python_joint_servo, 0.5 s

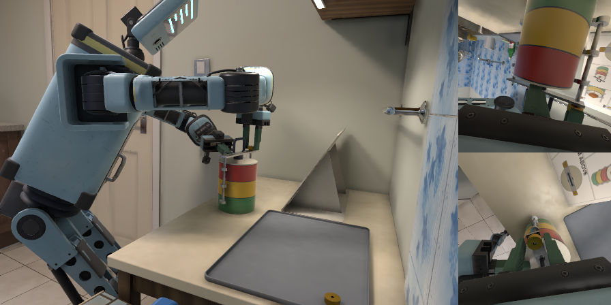R joints 119 23 -84 94 93 -98 -146, 505 -75 203, -1 -1 -100, 61 -79 0, 34. L joints 94 34 -89 121 -151 16 -141, 422 -87 177, 22 -95 -23, 97 23 0, 0. Torso joints 404. Base. Camera 192 -1082 346, 23 96 -16, 97 -22 4
right.servo_j([2.081, 0.396, -1.461, 1.639, 1.624, -1.703, -2.547])
right.gripper.move(0.034)
left.servo_j([1.636, 0.600, -1.561, 2.115, -2.635, 0.281, -2.458])
left.gripper.move(0.000)
torso.move(0.404)
base.move(0.000, 0.000, 0.000)

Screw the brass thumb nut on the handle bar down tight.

right.servo_j([2.078, 0.398, -1.457, 1.639, 1.622, -1.705, -2.366])
right.gripper.move(0.000)
left.servo_j([1.643, 0.595, -1.578, 2.107, -2.626, 0.293, -2.458])
